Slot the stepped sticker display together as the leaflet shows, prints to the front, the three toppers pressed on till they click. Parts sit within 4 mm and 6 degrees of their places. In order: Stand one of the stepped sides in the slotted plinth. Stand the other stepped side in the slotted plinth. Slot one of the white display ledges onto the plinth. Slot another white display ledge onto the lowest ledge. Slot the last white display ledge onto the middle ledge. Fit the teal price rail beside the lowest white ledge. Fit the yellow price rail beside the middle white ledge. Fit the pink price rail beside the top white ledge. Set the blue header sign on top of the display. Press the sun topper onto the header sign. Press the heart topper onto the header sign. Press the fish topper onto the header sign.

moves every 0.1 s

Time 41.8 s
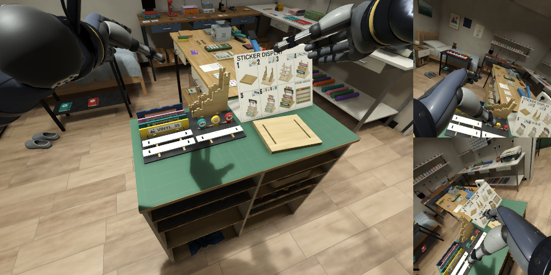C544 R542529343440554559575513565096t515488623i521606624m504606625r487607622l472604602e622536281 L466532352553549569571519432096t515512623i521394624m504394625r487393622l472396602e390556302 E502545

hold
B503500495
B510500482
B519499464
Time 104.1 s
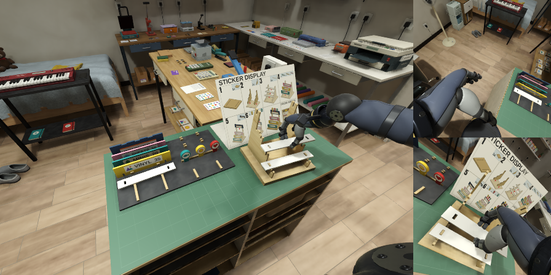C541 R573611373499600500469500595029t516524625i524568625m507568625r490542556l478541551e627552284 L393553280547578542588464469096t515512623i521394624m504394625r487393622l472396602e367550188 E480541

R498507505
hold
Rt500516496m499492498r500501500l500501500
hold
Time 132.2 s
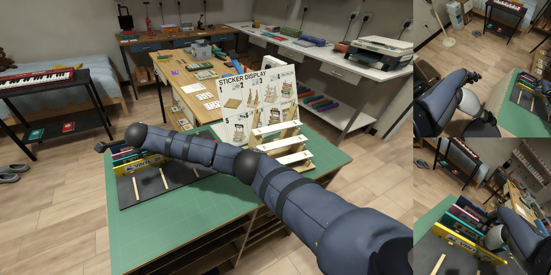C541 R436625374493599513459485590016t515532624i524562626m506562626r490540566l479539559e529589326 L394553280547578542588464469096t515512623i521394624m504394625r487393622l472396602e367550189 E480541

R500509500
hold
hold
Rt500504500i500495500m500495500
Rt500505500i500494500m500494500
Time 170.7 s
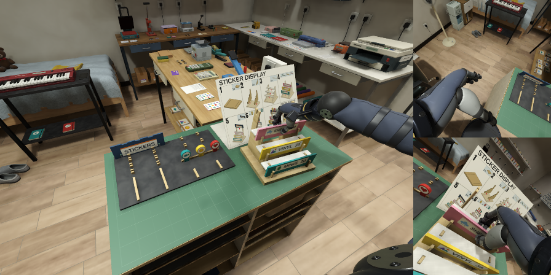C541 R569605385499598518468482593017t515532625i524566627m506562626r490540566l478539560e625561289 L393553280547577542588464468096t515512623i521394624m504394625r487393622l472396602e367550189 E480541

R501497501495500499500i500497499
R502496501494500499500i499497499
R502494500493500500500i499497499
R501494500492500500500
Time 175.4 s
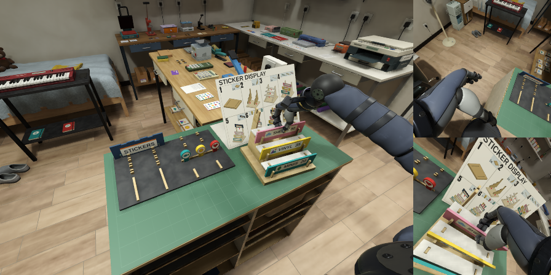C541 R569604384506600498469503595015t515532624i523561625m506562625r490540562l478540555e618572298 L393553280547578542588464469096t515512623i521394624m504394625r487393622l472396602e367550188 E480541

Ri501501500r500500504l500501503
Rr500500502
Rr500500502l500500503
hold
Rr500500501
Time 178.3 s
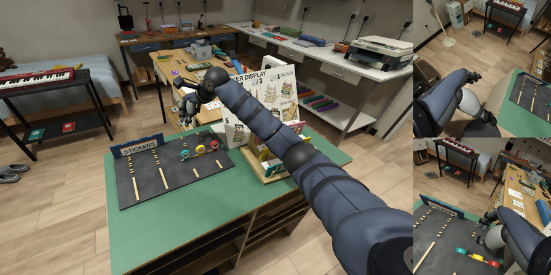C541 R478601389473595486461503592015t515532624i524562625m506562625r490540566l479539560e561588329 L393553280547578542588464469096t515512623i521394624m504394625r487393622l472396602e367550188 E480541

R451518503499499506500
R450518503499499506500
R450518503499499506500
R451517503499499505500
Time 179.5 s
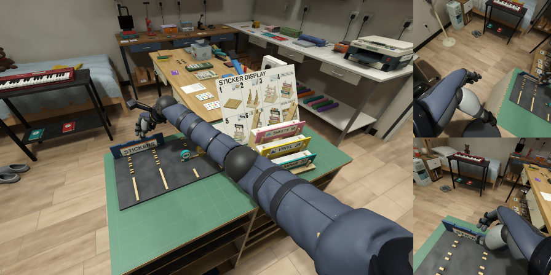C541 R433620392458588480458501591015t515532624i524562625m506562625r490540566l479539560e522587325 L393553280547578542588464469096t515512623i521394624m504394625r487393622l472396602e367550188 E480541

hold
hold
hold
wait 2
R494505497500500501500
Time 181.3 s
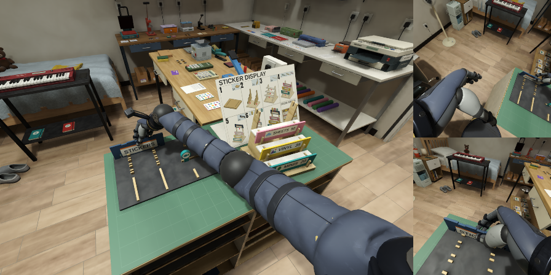C541 R430626391456588480459500591004t515536625i524555626m507555626r490540566l479539560e520589323 L393553280547578542588464469096t515512623i521394624m504394625r487393622l472396602e367550188 E480541

Rt500502500i499498500m500497499
Rt501508497i499498498m499495497r500500499l500500499
Rt501515495i498497498m499493497r500500497l500500497
Rt502517494i499495498m499492497
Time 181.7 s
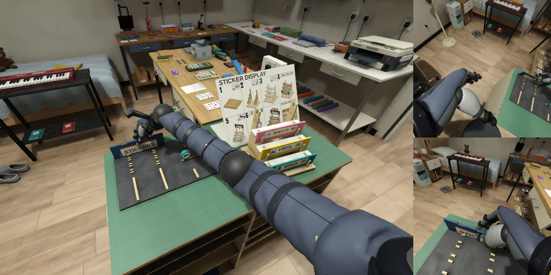C541 R430626391456588480459500591002t515537624i524554625m506554626r490540565l479540558e520589323 L393553280547577542588464469096t515512623i521394624m504394625r487393622l472396602e367550188 E480541

Rt502515495i499494498m499492496r500500497
Rr500500497l501501498
Rl501501498
Rm500492496r500500497l501501498
Rr500500497l500500498
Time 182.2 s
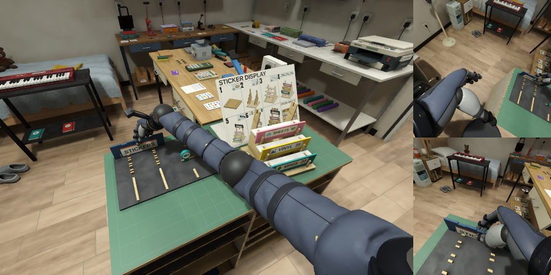C541 R430626391456588480459500591001t515538624i524554625m506554626r490540560l479541554e520589323 L393553280547578542588464469096t515512623i521394624m504394625r487393622l472396602e367550188 E480541

R500498500
R500487500t501515495r500501497l500500498
R501474499
R506460498
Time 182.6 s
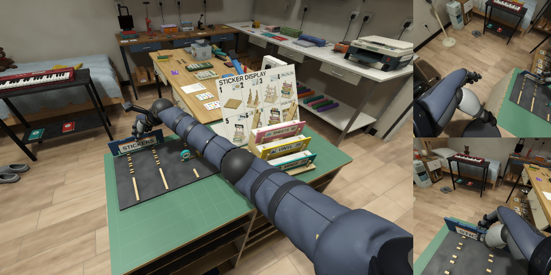C541 R430619390456588480459500591001t515538624i524554625m506554626r491541557l479541552e521588324 L393553280547577542588464469096t515512623i521394624m504394625r487393622l472396602e367550188 E480541

R514452497501500499500r499501499l500501499e518490512
R525452495
R534458491
R540462490499501500500r500502499
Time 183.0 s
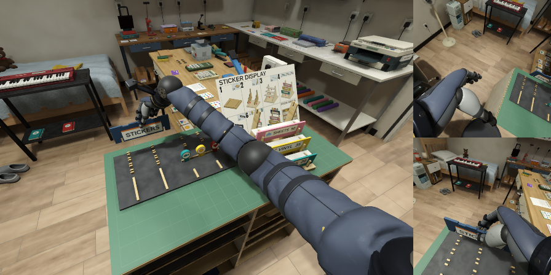C541 R442599387457588482459499591001t515538624i524554625m506554626r490542556l478542552e531586328 L393553280547577542588464469096t515512623i521394624m504394625r487393622l472396602e367550188 E480541

R543465490
R543466489499501500500
R543467489499501500500
R545468491
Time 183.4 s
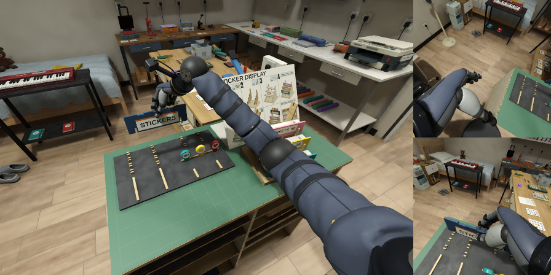C541 R460585383456588482462500592001t515538624i524554625m506554626r490543556l478542551e546586331 L393553280547577542588464468096t515512623i521394624m504394625r487393622l472396602e367550188 E480541

R547471493500501500500
R550474496
R552479499499501500500
R553484503499501500500e537492498
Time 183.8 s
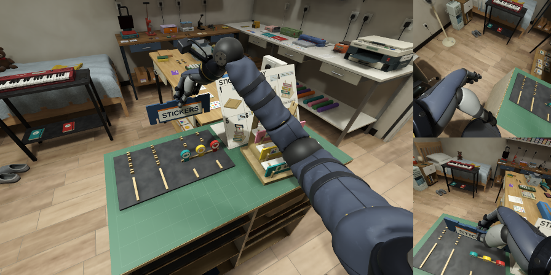C541 R481574381456588483464499593001t515538624i524554625m506554626r490543556l478542551e561584331 L393553280547577542588464468096t515512623i521394624m504394625r487393622l472396602e367550188 E480541

R554488506e538494495
R555492508500501500500
R555496510
R554498511499501500500
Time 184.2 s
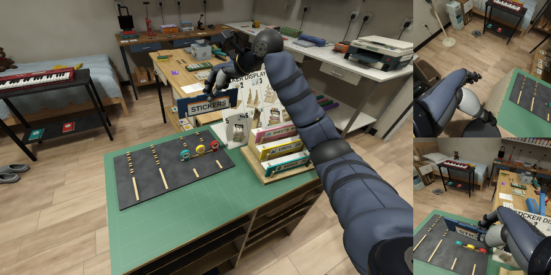C541 R505572385456588484465499594001t515538624i524554625m506554626r490543556l478542551e576583327 L393553280547577542588464468096t515512623i521394624m504394625r487393622l472396602e367550188 E480541

R554498512
R554498511500501500500
R554498511
R554498511500501499500
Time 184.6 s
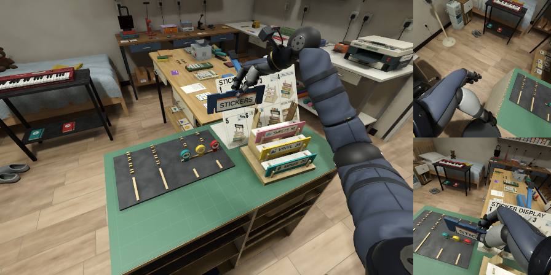C541 R529571390455588484466500594001t515538624i524554625m506554626r490543556l478542551e589581322 L393553280547577542588464469096t515512623i521394624m504394625r487393622l472396602e367550188 E480541

R554498511500501499500
R554498511500502500500
R554498512
R553498511
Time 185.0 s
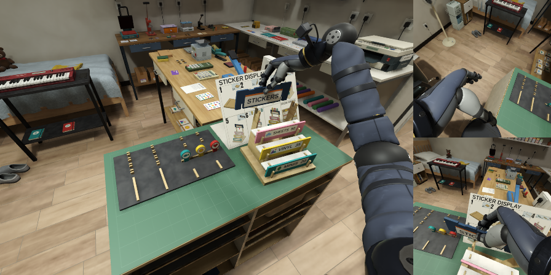C541 R552570394455588485468500595001t515538624i524554625m506554626r490543556l478542551e597578318 L393553280547577542588464469096t515512623i521394624m504394625r487393622l472396602e367550188 E480541

R549499510500501499500
R536502507
R522505505
R510506502
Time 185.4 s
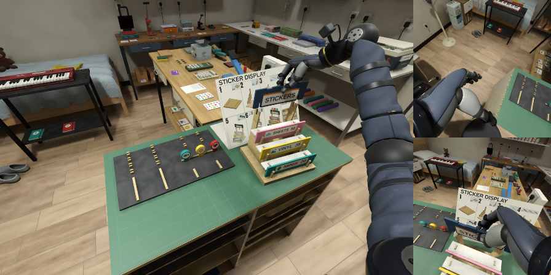C541 R566572397455588485469500595001t515538624i524554625m506554626r490543556l478542551e600574317 L393553280547578542588464469096t515512623i521394624m504394625r487393622l472396602e367550188 E480541

R503505501
R500503500
hold
hold
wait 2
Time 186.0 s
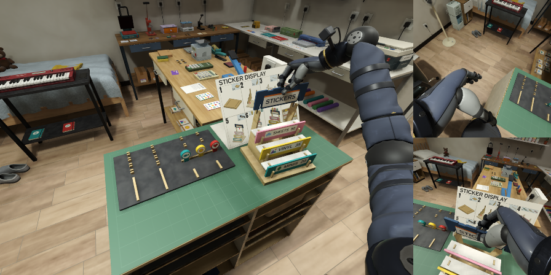C541 R566573397456588485469500595001t515538624i524554625m506554626r490543556l478542551e601575316 L393553280547578542588464469096t515512623i521394624m504394625r487393622l472396602e367550188 E480541

R499501501502501501500
R499503502503501502500
R499506502
R500507501
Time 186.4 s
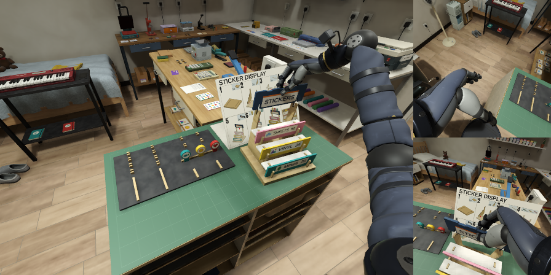C541 R566574398454588488470497595001t515538624i524554625m506554626r490543556l478542551e601577315 L393553280547578542588464469096t515512623i521394624m504394625r487393622l472396602e367550188 E480541

R500509500
R500508500
R500508499
R500507499t500515495m499493497
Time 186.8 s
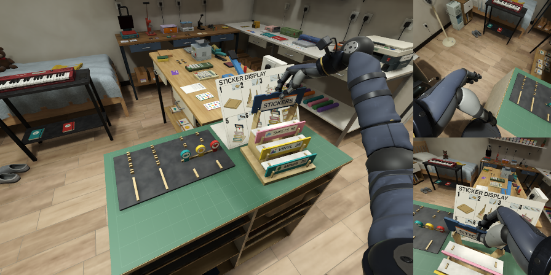C541 R566578398454588488470497595001t515538624i524554625m506554626r490543556l478542551e602579314 L393553280547578542588464469096t515512623i521394624m504394625r487393622l472396602e367550188 E480541

R500506500
R500504500
R500503500
R500503500
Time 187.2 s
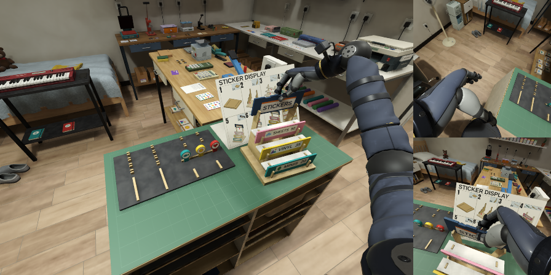C541 R566580398454588488470497595001t515538624i524554625m506554626r490543556l478542551e602580313 L393553280547578542588464469096t515512623i521394624m504394625r487393622l472396602e367550188 E480541

hold
hold
hold
R500504500
R500508500
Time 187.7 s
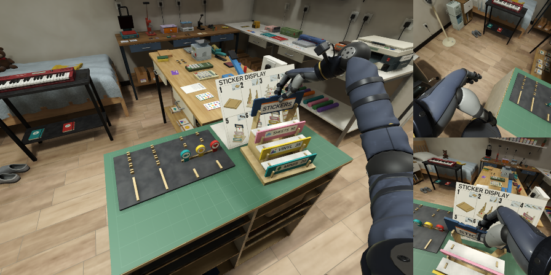C541 R566581398454588488470497595001t515538624i524554625m506554626r490543556l478542551e602580313 L393553280547578542588464469096t515512623i521394624m504394625r487393622l472396602e367550188 E480541

R500509500
R500508500t500511496i499496498m500494497
Rt500504499i500499499m500498499
Rt500499500i500501500m500501500
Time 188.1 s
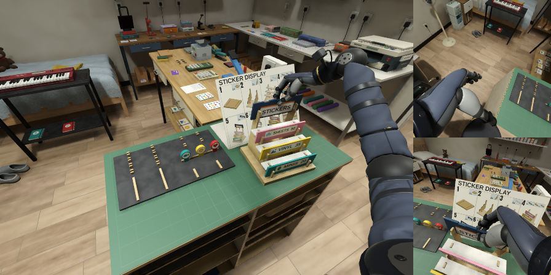C541 R566584398454588488470497595002t515538624i524555625m506554626r490543556l478542551e603582312 L393553280547578542588464469096t515512623i521394624m504394625r487393622l472396602e367550188 E480541

Rt500498500i500502500m500502500
Rt500497500i500503500m500503500
Rt500496500i500504500m500504500
Rt500495500i500505501m500506500r500498504l500499502
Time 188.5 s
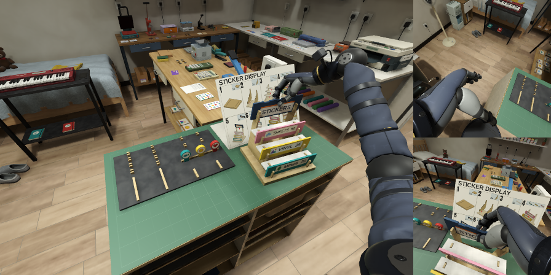C541 R566584398454588488470497595009t514534625i524558625m506558626r490543556l478542551e603582312 L393553280547578542588464469096t515512623i521394624m504394625r487393622l472396602e367550188 E480541

Rt500497499i500504500m500505499r500499504l501498505
Rt500499500m500503499r500498507l500499504
hold
Rr500500503l500500502
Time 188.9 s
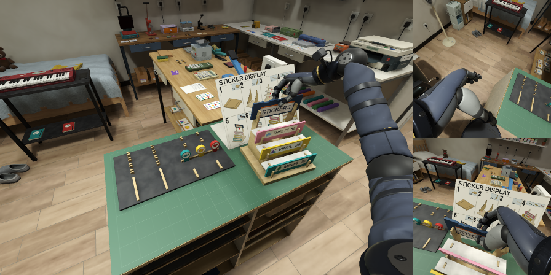C541 R566584398454588488470497595016t514531624i524562625m506562625r490541562l478540556e603582312 L393553280547578542588464469096t515512623i521394624m504394625r487393622l472396602e367550188 E480541

Rr500500502
Rr500500502l500500502
Rl500500502
Rr500500502
R501499500
R504490501l501499501
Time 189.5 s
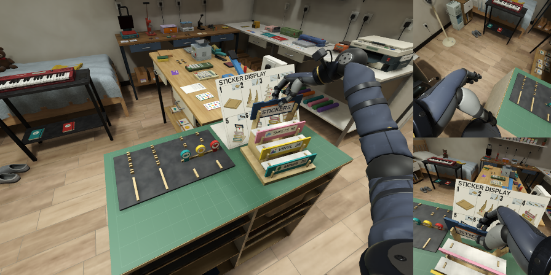C541 R566584398454588488470497595016t515531625i524562625m506562625r490541566l478540559e603582312 L393553280547578542588464469096t515512623i521394624m504394625r487393622l472396602e367550188 E480541

R505479501t500496499i499504500m500504500
R494474498500499500500
R477476495t501496500
R461487492500498499500
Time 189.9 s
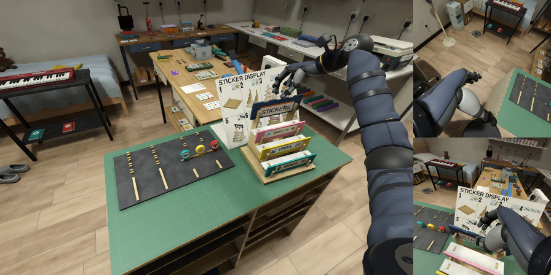C541 R563575398454588488469497595023t515528624i523565625m506566625r490541566l479539560e601578315 L393553280547578542588464469096t515512623i521394624m504394625r487393622l472396602e367550188 E480541

R452499490500497499500
R448505489500497499500
R448506490500498499500
R448506489500498500500
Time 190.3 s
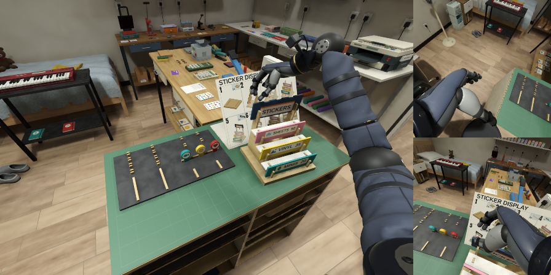C541 R541575393456589486465497594024t515527624i523566625m506566625r490541566l479539560e595582318 L393553280547578542588464469096t515512623i521394624m504394625r487393622l472396602e367550188 E480541

R448505489500497500500
R449505489500497499500
R449505489500498499500
R449506489500498499500
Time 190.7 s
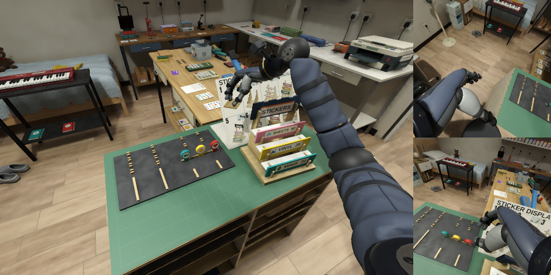C541 R519578389458589485462498592024t515527624i523566625m506566625r490541566l479539560e586585322 L393553280547578542588464469096t515512623i521394624m504394625r487393622l472396602e367550188 E480541

R449509489500497500500
R453518490500498500500
R460528492500498499500
R473537494
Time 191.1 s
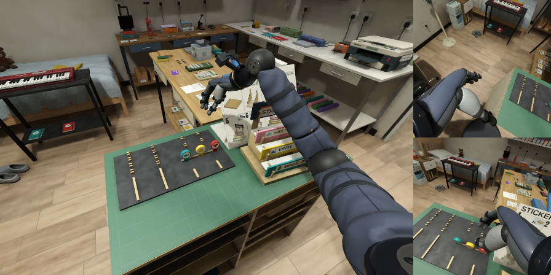C541 R499585385460590483459499591024t515527624i523566625m506566625r490541566l479539560e575590325 L393553280547578542588464469096t515512623i521394624m504394625r487393622l472396602e367550188 E480541

R485542497e500519490
R494544499
R499544500
R500544500
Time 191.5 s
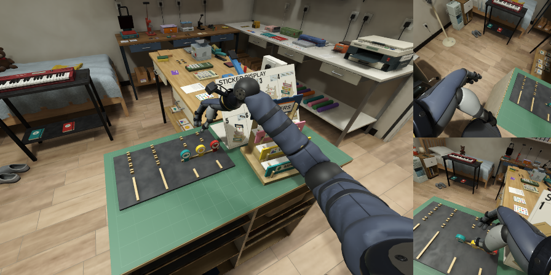C541 R494604384460590483458499591024t515527624i523566625m506566625r490541566l479539560e576598320 L393553280547578542588464469096t515512623i521394624m504394625r487393622l472396602e367550188 E480541

R500541500
R500532500
R501522500
R501513500
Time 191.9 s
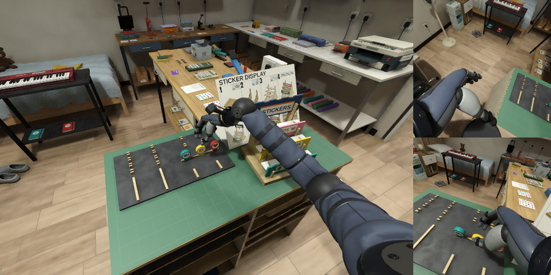C541 R495618384460590483458499591024t515527624i523566625m506566625r490541566l479539560e577603315 L393553280547578542588464469096t515512623i521394624m504394625r487393622l472396602e367550188 E480541

R500507499
R500503499
hold
hold
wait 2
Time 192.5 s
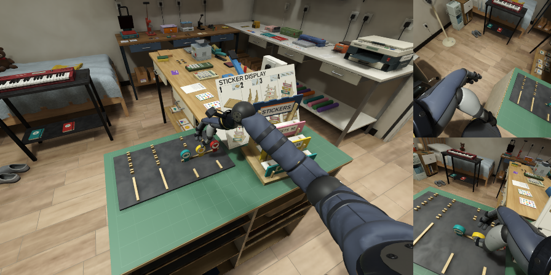C541 R495620384460590483458499591024t515527624i523566625m506566625r490541566l479539560e577604315 L393553280547578542588464469096t515512623i521394624m504394625r487393622l472396602e367550188 E480541

R499508501499500500500
R498517502
R498520501499499501500
R500517500
